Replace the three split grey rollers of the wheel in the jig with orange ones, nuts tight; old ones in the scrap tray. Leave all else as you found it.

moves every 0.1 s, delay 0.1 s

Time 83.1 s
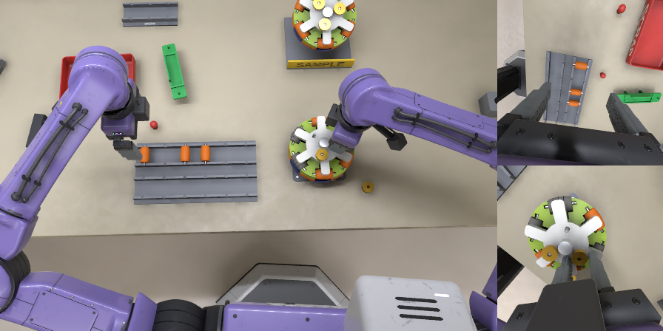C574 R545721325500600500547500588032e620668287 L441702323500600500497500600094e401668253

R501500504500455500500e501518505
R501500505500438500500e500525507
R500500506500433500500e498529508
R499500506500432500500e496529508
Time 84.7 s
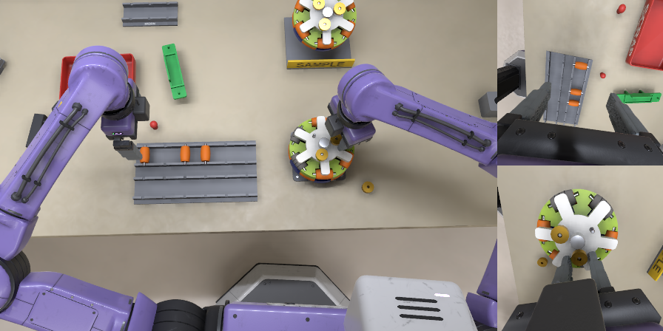C574 R545721326500600500483500599032e620674289 L441702323500600500497500600094e401668253

R499500495500564500500e500476493
R499500497500545501500
hold
hold
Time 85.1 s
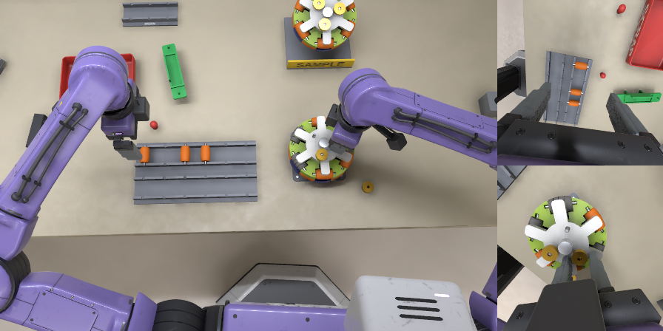C574 R545721325500600500547499588032e620668287 L441702323500600500497500600094e401668253

R500500500500501500500
hold
hold
R501499501500477500489
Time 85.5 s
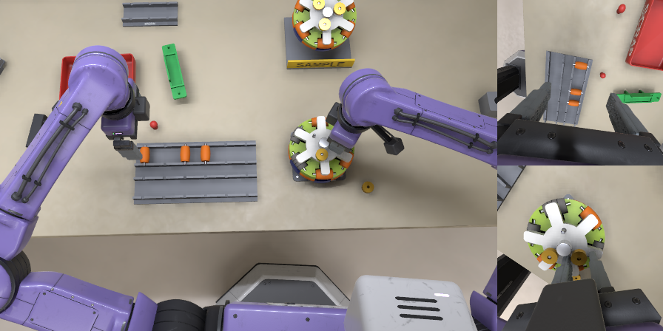C574 R545721325500600500552500585032e620667287 L441702323500600500497500600094e401668253

R501499503500453500500e501518505
R501500505500436500500
R500500506500432500500e498528508
R499500506500432500500e496528508
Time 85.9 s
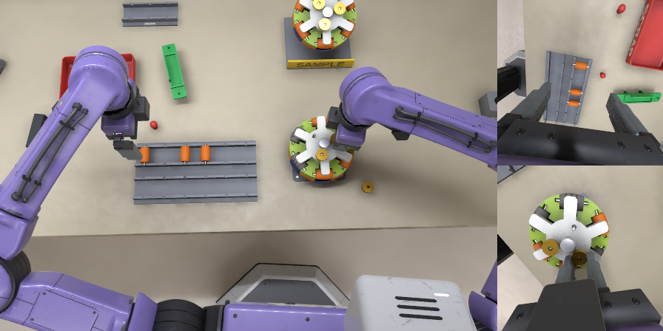C574 R545721325500600500511500599024e620672288 L441702323500600500497500600094e401668253

R498500505500432500500e494529508
R497500504500432500500e492525507
R496500503500436500500e491523506
R497500502500455500500e493516504
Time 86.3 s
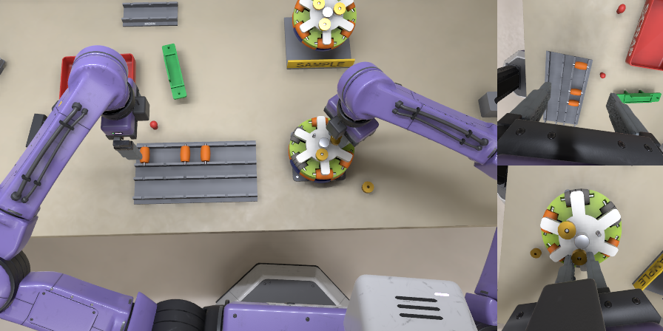C574 R544721327500600500433500574024e618681291 L441702323500600500497500600094e401668253

R499500501500481500508
R501500499501516500500
R503500497501545500500e507484496
R503500496501562500500
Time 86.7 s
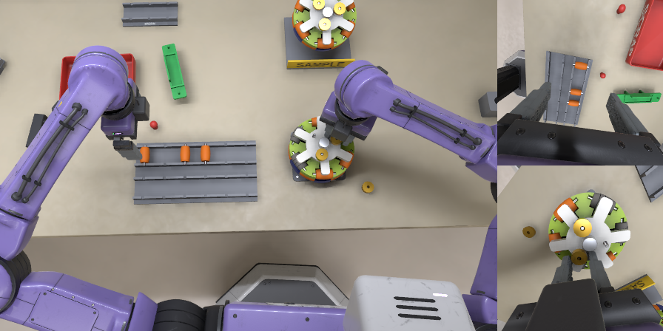C574 R544721328501600500413501549032e617684291 L441702323500600500497500600094e401668253

R503500495500567501500e507477494
R503500495500568501500e506476493
R502499494500568501500e504476493
R500499495500568500500e501473493
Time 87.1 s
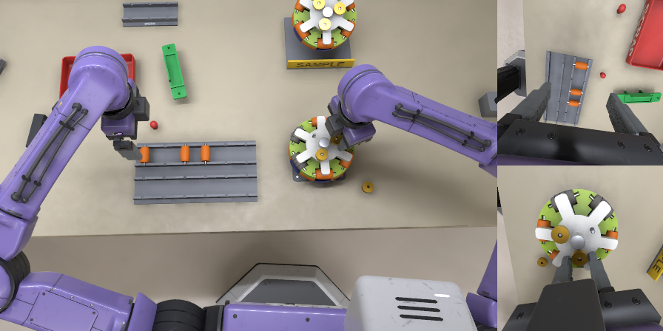C574 R545721326500600500473500596032e620676289 L441702323500600500497500600094e401668253

R499499495499564500500e500475493
R499500496499545500500
R500500498500519500489
R501500501500484500500
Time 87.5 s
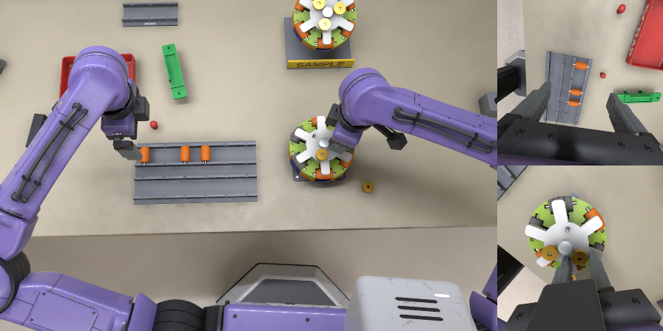C574 R545721325500600500547500588032e620668287 L441702323500600500497500600094e401668253

R501499504500455500500e501518505
R501499505500438500500e501526507
R500499506500433500500e498528508
R499499505500432500500e497527507
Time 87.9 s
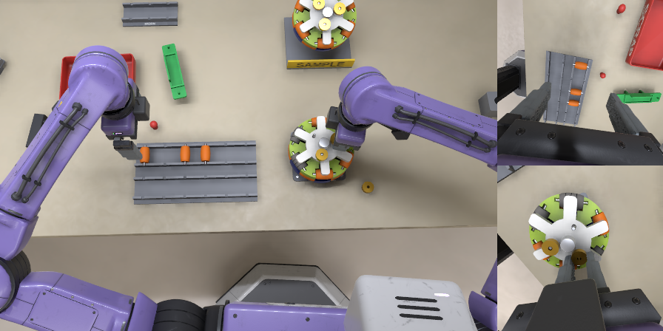C574 R545721325500600500511500599024e620672288 L441702323500600500497500600094e401668253

R497500505500432500500e494525507
R496500504500432500500e494527506
R496500503500436501500e492525506
R497500502500455501500
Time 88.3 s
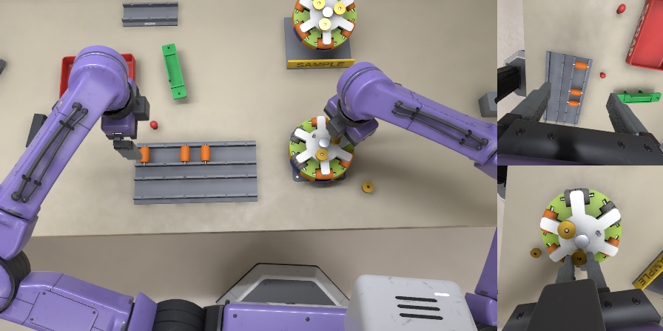C574 R544721327501600500433500575024e618681291 L441702323500600500497500600094e401668253

R499500501500481500514
R501500499500516500508
R503500497500544500500e506483496
R504500496500562500500
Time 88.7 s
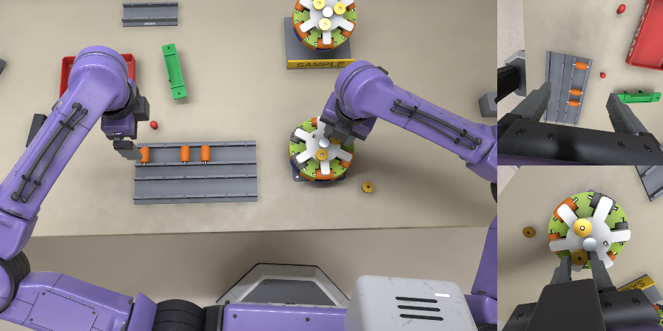C574 R544721328500600500413500549032e617684291 L441702323500600500497500600094e401668253

R503499495500568500500e508476493
R502499495500568500500e506475493
R501499494500568500500e504476493
R500500494500568500500e501474493
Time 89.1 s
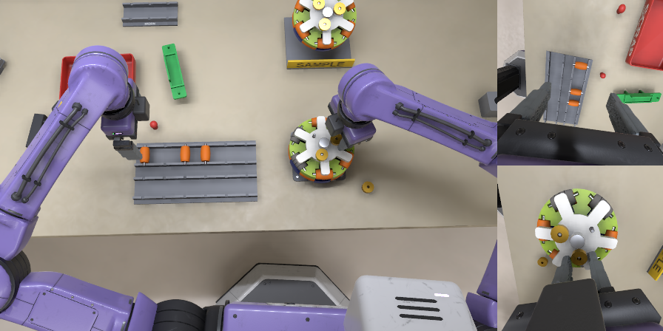C574 R545721326500600500473500596032e619676289 L441702323500600500497500600094e401668253

R499499495500564500500e500475493
R499500497500545500500
R500500499500519500489
R501500501500483500500
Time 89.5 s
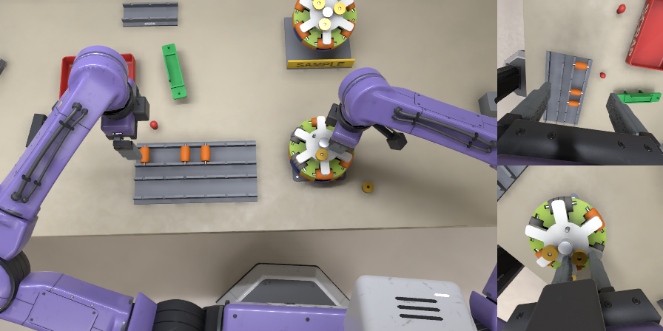C574 R545721325500600500547500588032e620667287 L441702323500600500497500600094e401668253

R501500503500455500500e502520505
R501500505500438500500
R500500506500433500500e500529507
R499500506500432500500e497527507
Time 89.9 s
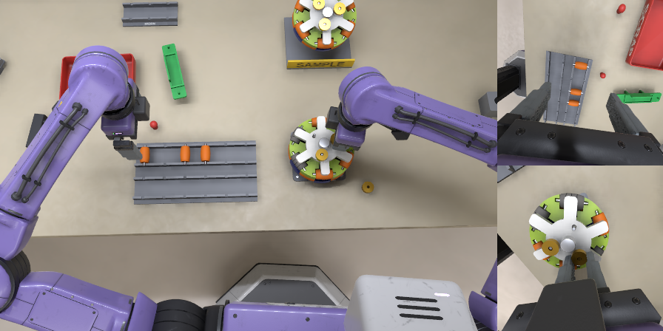C574 R545721326500600500500500600024e620674289 L441702323500600500497500600094e401668253

R498500505500432500500e495527507
R497500505500432500500e492525507
R496500504500436500500e492526506
R497500502500455501500e494518504
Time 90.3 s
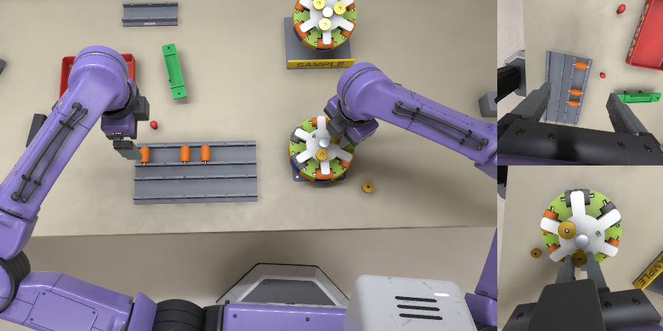C574 R544721327500600500433500575024e618681291 L441702323500600500497500600094e401668253

R499500501500481501508
R501500499500516500500
R503500498500545500500e506483496
R503500496500562500500
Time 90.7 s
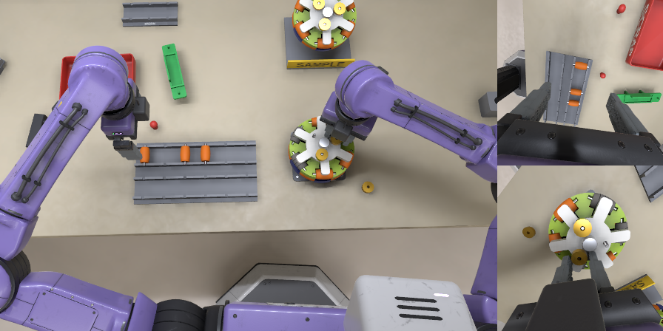C574 R544721328500600500413500549032e617684291 L441702323500600500497500600094e401668253

R503499495500567500500e508476493
R503499495500568500500e506475493
R502499494500568500500e504475493
R500500494500568500500e502475493
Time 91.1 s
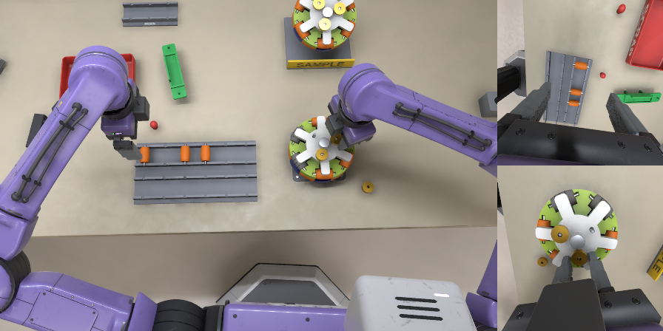C574 R545721326500600500473500596032e619676289 L441702323500600500497500600094e401668253

R499500495500564500500e500475493
R499500496500545500500e499483495
R500499498500523500500
hold
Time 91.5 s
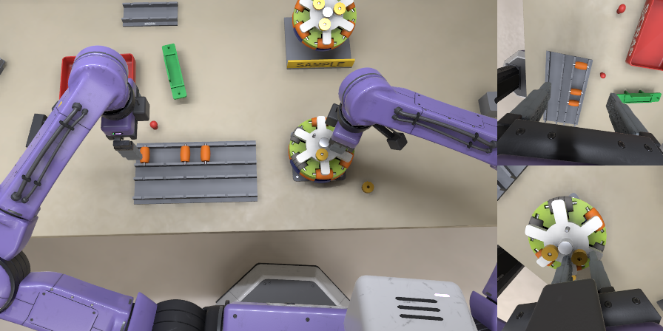C574 R545721325500600500547500588032e620667287 L441702323500600500497500600094e401668253

hold
R500500500
R500500500500496500489
R500500502500476500500
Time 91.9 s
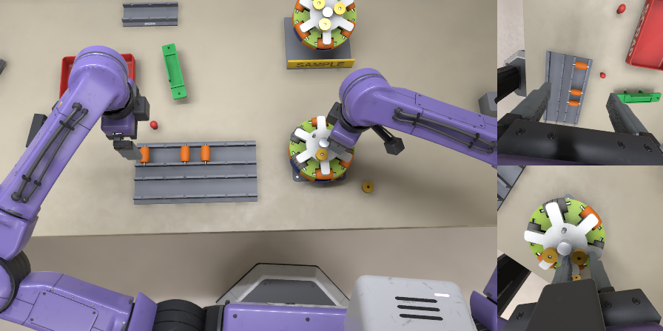C574 R545721324500600500551500586027e620667287 L441702323500600500497500600094e401668253

R501500504500454500500e501518505
R501500505500438500500e500524507
R500500505500433500500e499529508
R499500505500432500500e496528508
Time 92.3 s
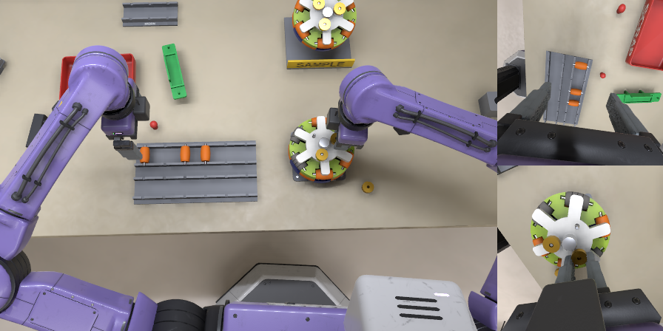C574 R545721326500600500500500600024e620671288 L441702323500600500497500600094e401668253

R497500505500432500500e495528507
R496500505500432500500e492526507
R496500504500436500500e491523506
R497500502500455501500
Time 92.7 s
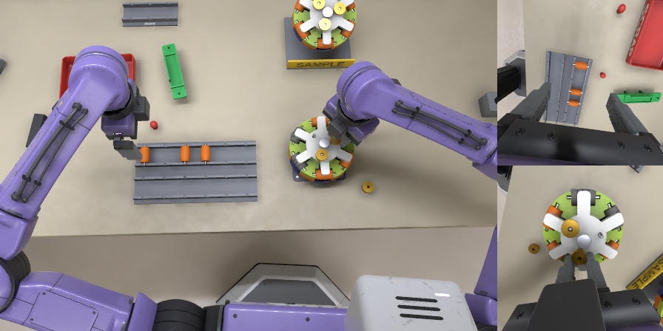C574 R544721328501600500420501560024e617683291 L441702323500600500497500600094e401668253

R498500501500481501515
R501500499501516500508
R503500497501545500500e507485496
R504500496500562500500
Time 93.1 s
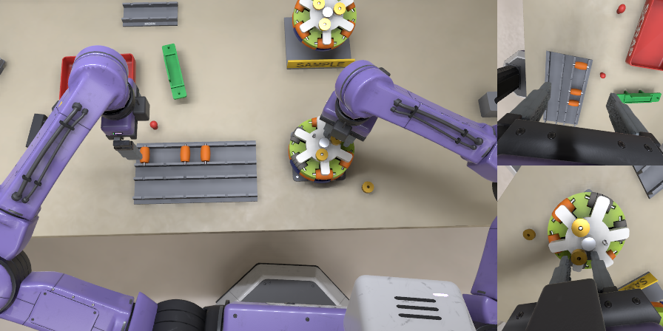C574 R544721328500600500417500556031e617684291 L441702323500600500497500600094e401668253

R503500495500567501500e507477494
R502500495500568500500e505474493
R501500494500568500500e503474493
R500499495500568500500e501473493
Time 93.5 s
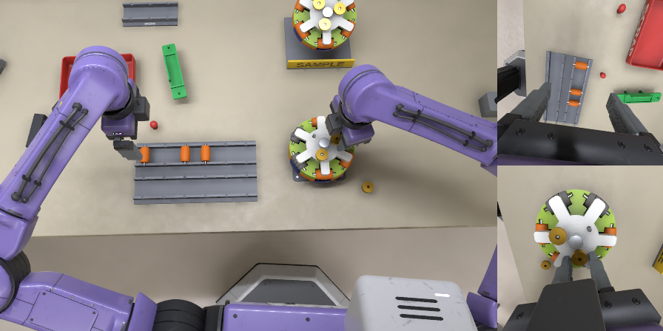C574 R545721326500600500483500599032e620676289 L441702323500600500497500600094e401668253

R500499495500564501500e500475493
R500499496500545500500e500483495
R500500498500519500489e499493498
R500500501499483500500
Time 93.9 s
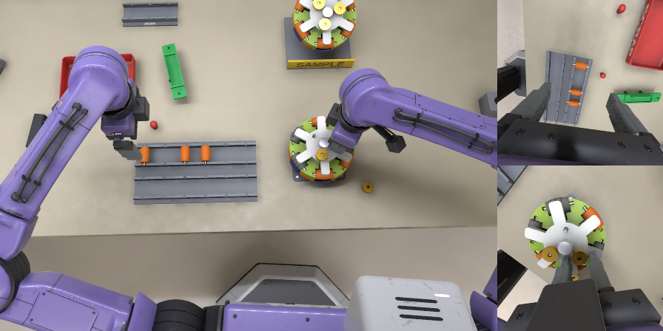C574 R545721324501600500551499586024e620667287 L441702323500600500497500600094e401668253

R501500504499455500500e500517505
R501500505500438500500e500525507
R500500506500433500500e500528507
R499500506500432500500e497526507
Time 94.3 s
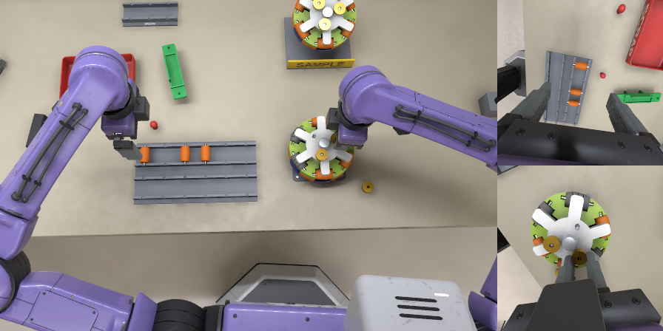C574 R545721326500600500500500600024e620671288 L441702323500600500497500600094e401668253

R498500505500432500500e495526507
R496500504500432500500e492525507
R496500504500436500500e492525506
R497500503500455500500
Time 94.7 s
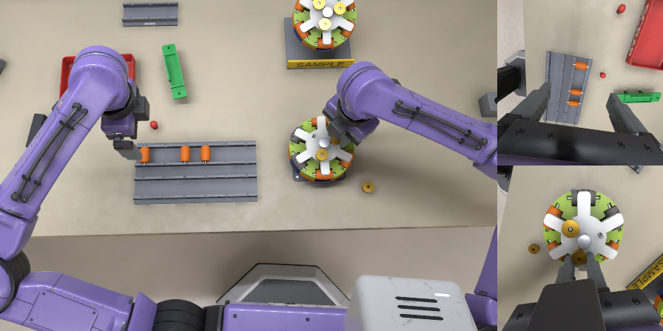C574 R544720327500600500426500567024e618681291 L441702323500600500497500600094e401668253

R499500501500481500508
R501500499501517500500
R503500497501545500500e506482496
R504500496501562500500
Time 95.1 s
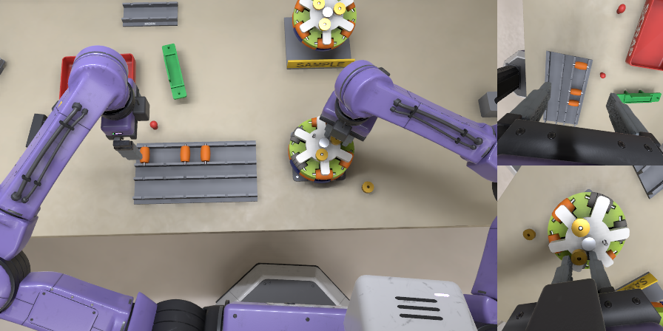C574 R544721328500600500417500556032e617684291 L441702323500600500497500600094e401668253

R504500495500567500500e508476493
R503499495500568501500e506476493
R501499494500568501500e503475493
R500499494500568500500e501474493
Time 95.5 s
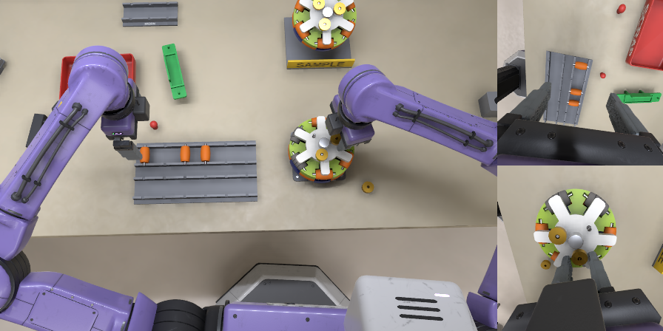C574 R545721326500600501494499600032e620673288 L441702323500600500497500600094e401668253

R499499495499564500500e499475493
R499500497499545500500e499483495
R500500499500519500484
R501500501500483500500
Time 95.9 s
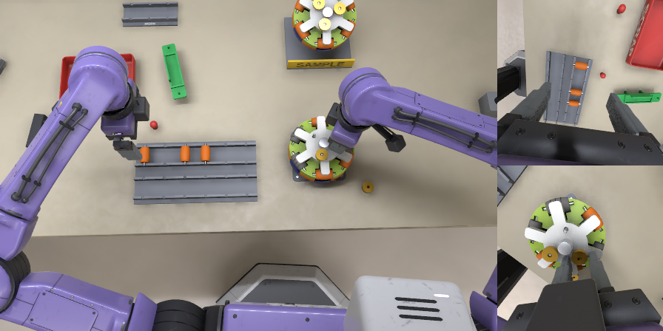C574 R545721325500600500551500586024e620667287 L441702323500600500497500600094e401668253

R501500503500455500500e502518505
R501500505500438500500
R500500506500433500500e498527508
R499500506500432500500e497527507
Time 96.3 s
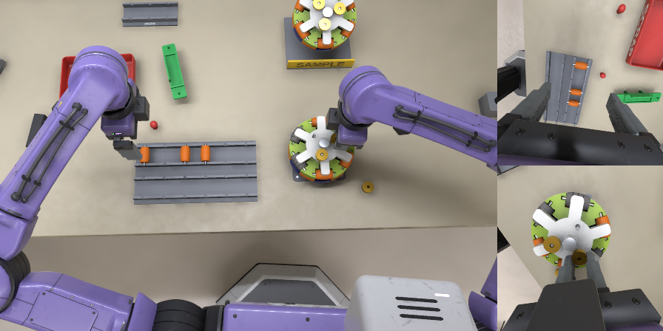C574 R545721326500600500500500600023e620671288 L441702323500600500497500600094e401668253

R498500505500432500500e495527507
R497500504500432500500e493528507
R496500504500436500500e492524506
R497500503500456500500e494518504
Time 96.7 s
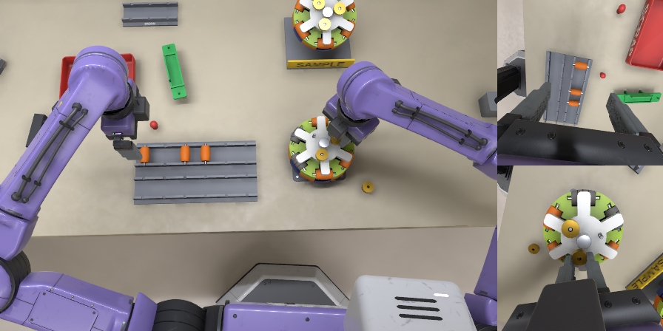C574 R544720328500600500420500559023e617683291 L441702323500600500497500600094e401668253

R499500501501478500500
R500499500
R500498500500499500500
R500496500
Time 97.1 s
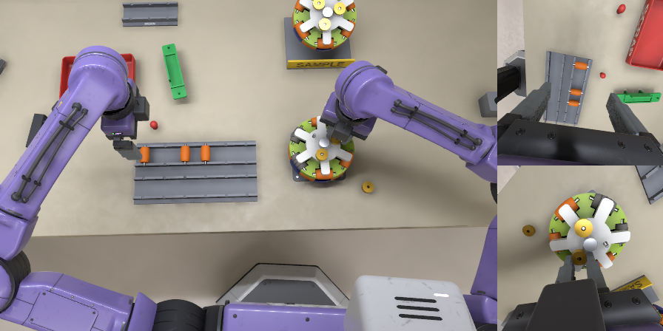C574 R544720328500600500410500543023e617685292 L441702323500600500497500600094e401668253

R500495500
hold
hold
hold
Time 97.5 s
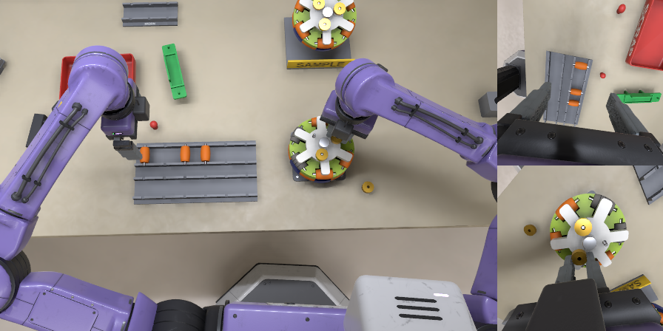C574 R544719328500600500410500543023e617684292 L441702323500600500497500600094e401668253

R500496500
R500492500
R502484499
R506479498500502500500
R523482494500507500500
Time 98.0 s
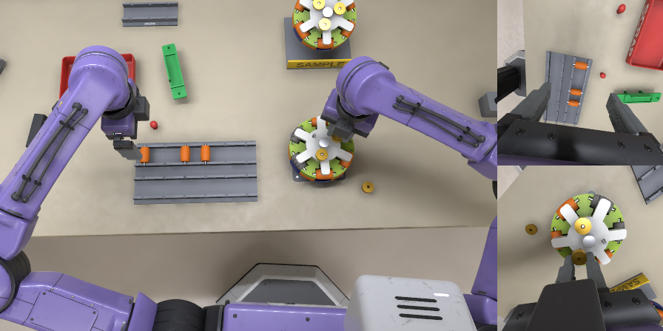C574 R544717328500600500410500543023e616682291 L441702323500600500497500600094e401668253

R541489489500514500500e537492481
R557496484500519500500e550497472
R562503483499521500500e552502467
R552522486499517500500e542512471
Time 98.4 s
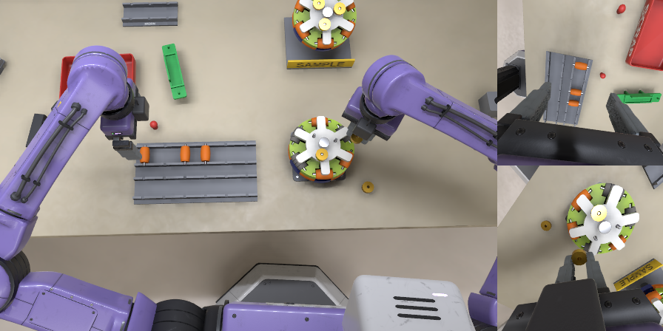C574 R555712325500600501416499555023e627678286 L441702323500600500497500600094e401668253

R536541490499512500500e532525477
R519556494e518533487
R508558498500503499500e509533492
R502549499e504528496
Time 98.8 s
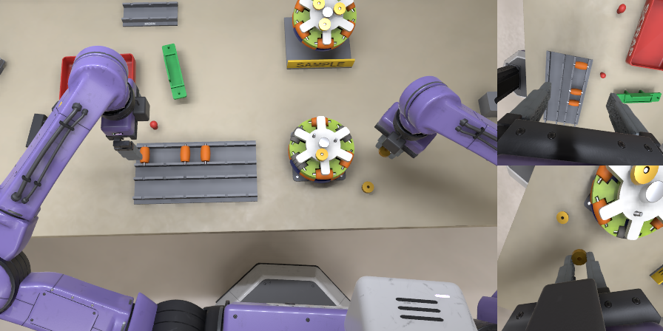C574 R570723321500600500427500568023e640686277 L441702323500600500497500600094e401668253

R500537499
R500526499
R500519500
R500511500
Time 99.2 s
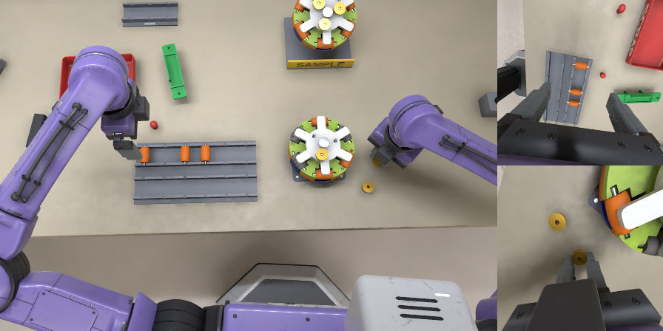C574 R571738320501600500427500569023e641694276 L441702323500600500497500600094e401668253

hold
hold
hold
R500500500500500500514
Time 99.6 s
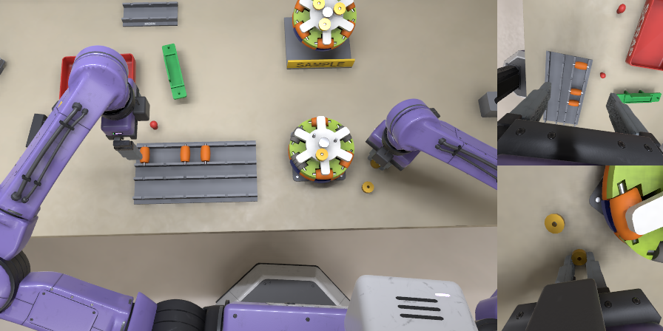C574 R571741321500600500427500569023e641695275 L441702323500600500497500600094e401668253

R500500500500500500513
hold
hold
R500498500
R500488500
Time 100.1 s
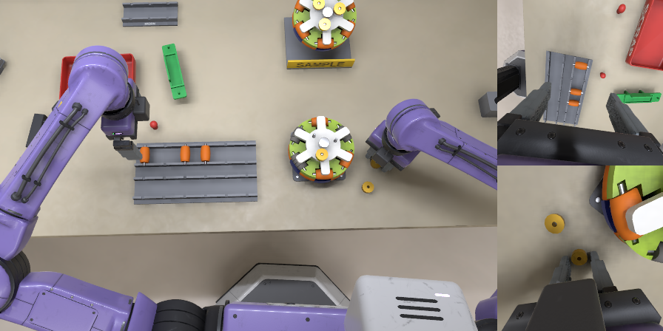C574 R571741321500600500427500569036e641695275 L441702323500600500497500600094e401668253

R500475500
R500456500e499478503
R499443499e497469503
R491436499499502501500e491464507
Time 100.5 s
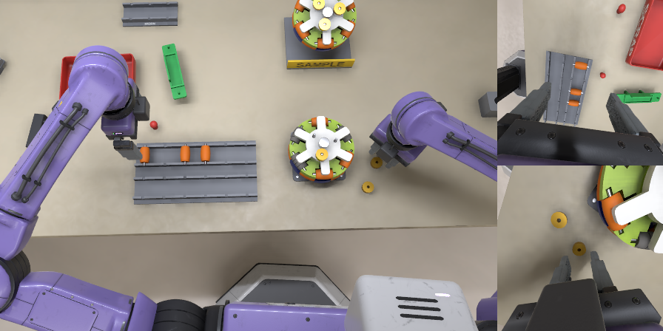C574 R571731321500600501427500569036e641691276 L441702323500600500497500600094e401668253

R479439498499505500500e482460512
R459458495499509500500e471465519
R442479493500513500496e460473525
R431495491500516500500e452479527
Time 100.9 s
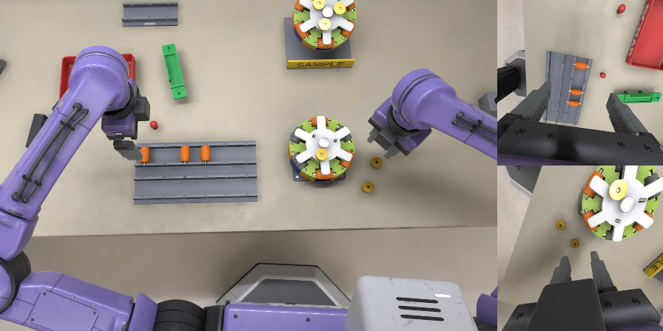C574 R562712319500600500432500574036e635678280 L441702323500600500497500600094e401668253

R429500491500517500500e449483525
R438504492500515500500e451489521
R450508493500512501500
R469516496500508501500
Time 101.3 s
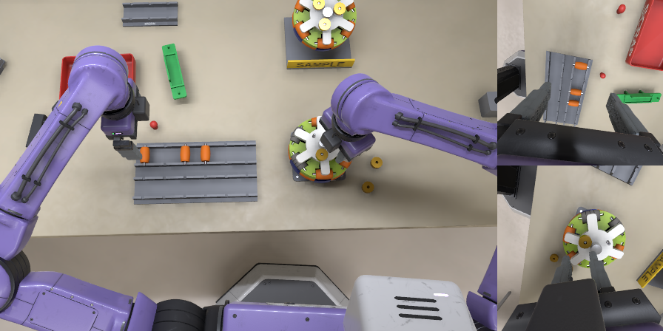C574 R538712317501600500448501585032e618671289 L441702323500600500497500600094e401668253

R486522498
R496524500
R500520500
R500513500
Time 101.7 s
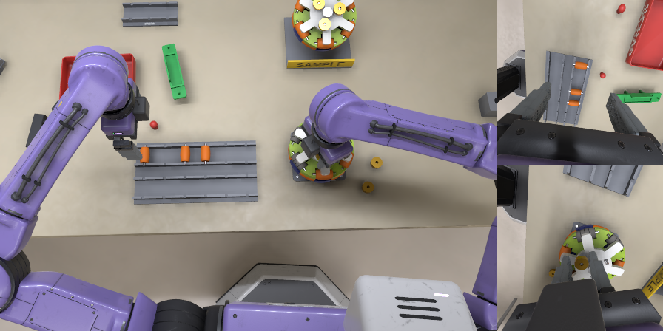C574 R532719316500600499452501588032e612673292 L441702323500600500497500600094e401668253

hold
hold
hold
R502500498500476500488e501513502
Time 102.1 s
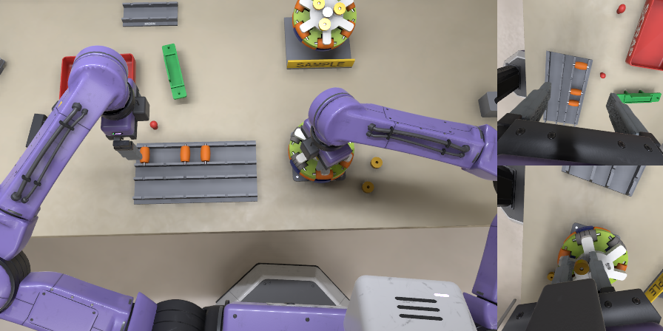C574 R532722316500600500452500588032e612675292 L441702323500600500497500600094e401668253

R503499497501452500500
R505500497500436500500e503529503
R505500497500432500500e501531503
R506500498500432500500e501531502
